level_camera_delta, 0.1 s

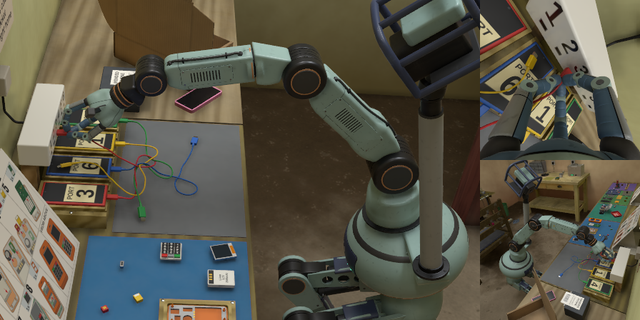R -303 1098 1495, -74 67 -4, -38 -37 85, 3, tips 0 -6 146, 11 6 140, -8 6 147. Base. Camera 1227, 6 61 79, 100 -9 0

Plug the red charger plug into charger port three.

R495499500500500501501t500512493i501500500m517488489 B500500500
